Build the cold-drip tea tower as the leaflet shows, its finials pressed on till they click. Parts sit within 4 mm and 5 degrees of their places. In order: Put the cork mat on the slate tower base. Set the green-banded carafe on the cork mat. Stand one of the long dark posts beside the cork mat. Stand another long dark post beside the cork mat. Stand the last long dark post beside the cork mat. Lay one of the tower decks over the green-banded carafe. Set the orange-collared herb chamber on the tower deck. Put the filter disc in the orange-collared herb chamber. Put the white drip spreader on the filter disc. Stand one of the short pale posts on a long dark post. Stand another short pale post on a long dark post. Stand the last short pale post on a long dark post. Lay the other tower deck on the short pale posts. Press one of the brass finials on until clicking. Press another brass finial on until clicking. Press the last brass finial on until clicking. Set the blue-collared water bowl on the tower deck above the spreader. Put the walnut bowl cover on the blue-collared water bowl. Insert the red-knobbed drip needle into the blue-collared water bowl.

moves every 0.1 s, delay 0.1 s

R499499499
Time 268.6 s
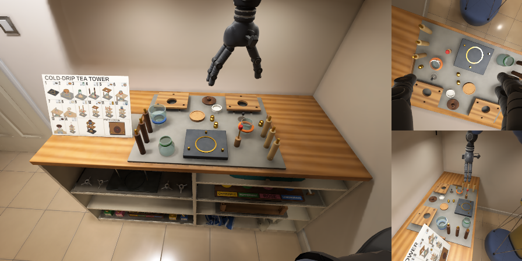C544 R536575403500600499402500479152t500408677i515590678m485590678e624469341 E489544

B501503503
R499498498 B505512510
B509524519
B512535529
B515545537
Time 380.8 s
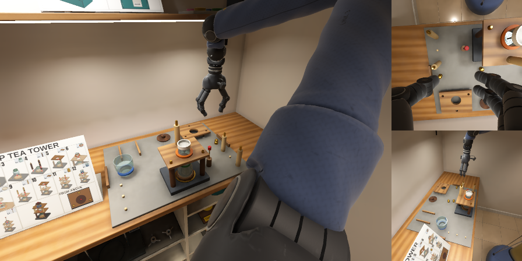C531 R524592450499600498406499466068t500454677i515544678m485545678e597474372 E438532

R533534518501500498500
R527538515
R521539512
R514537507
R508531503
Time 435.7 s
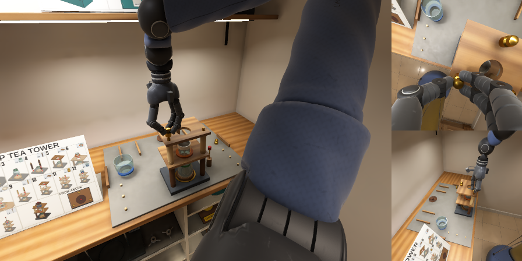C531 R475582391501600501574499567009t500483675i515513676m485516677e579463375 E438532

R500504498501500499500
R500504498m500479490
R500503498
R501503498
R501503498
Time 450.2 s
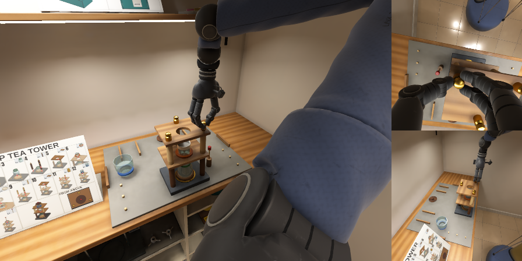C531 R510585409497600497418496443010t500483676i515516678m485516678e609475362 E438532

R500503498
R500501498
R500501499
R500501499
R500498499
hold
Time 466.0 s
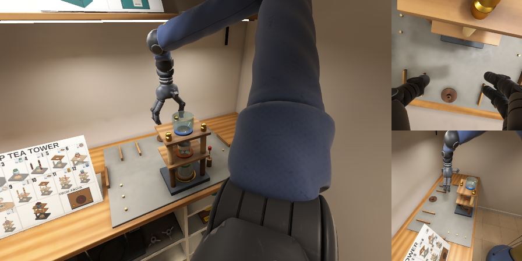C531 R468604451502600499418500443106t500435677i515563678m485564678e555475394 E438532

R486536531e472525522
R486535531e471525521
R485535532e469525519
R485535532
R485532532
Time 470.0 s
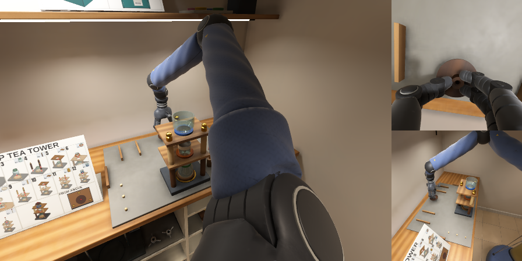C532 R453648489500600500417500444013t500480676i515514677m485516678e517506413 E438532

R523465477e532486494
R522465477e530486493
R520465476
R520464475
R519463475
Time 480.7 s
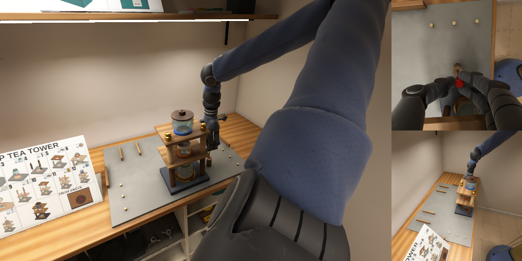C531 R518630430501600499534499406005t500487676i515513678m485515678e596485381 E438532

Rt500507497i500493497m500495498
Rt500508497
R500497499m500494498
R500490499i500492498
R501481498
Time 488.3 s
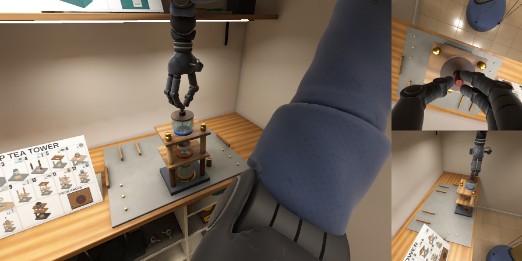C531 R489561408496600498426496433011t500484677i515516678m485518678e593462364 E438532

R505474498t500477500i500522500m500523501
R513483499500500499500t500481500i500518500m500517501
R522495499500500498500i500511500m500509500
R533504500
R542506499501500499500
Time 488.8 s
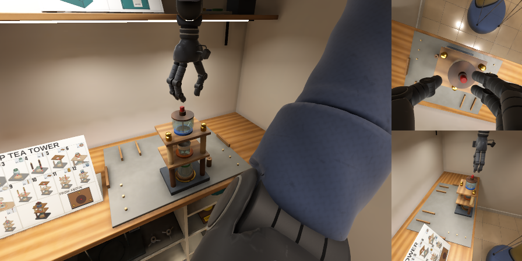C531 R497554408498600498426497433058t500459677i515539678m485540678e595457356 E438532

R546500498501500498500
R544491498
R536486498501500498500e512493474
R528487498
R518494499
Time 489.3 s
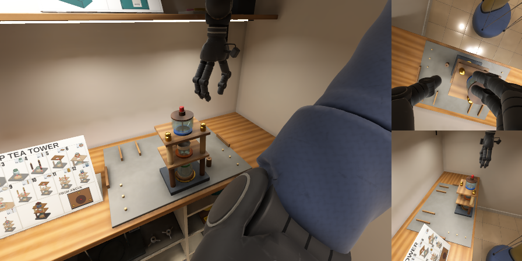C531 R518552408499600500426499433059t500458677i515540678m485540678e608459344 E438532

R510501500
R505503500
R501500499500500499500
hold
R499498498
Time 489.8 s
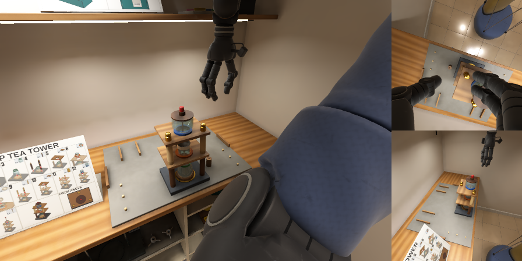C531 R523552409500600499426500433059t500458677i515540678m485540678e610459340 E438532

hold
hold
hold
R499499499
hold
hold
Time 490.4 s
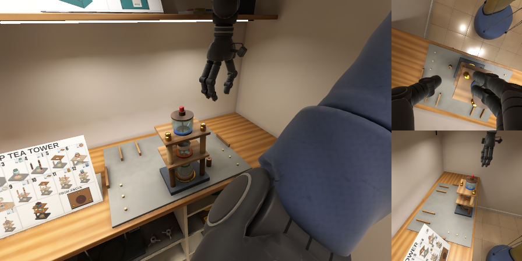C531 R523552409500600499426500433059t500458677i515540678m485540678e610458340 E438532

hold
hold
hold
hold
hold
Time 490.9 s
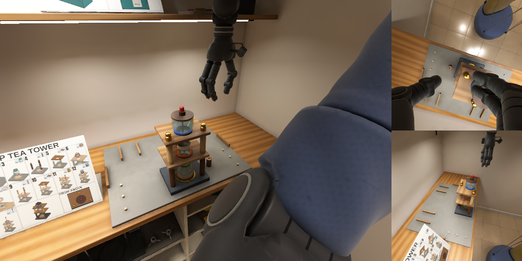C531 R523552409500600499426500433059t500458677i515540678m485540678e610458340 E438532

hold
hold
hold
hold
hold
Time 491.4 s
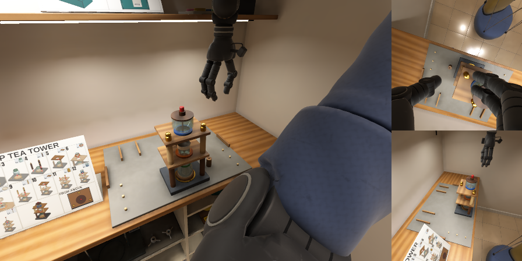C531 R523552409500600499426500433059t500458677i515540678m485540678e610458340 E438532

done
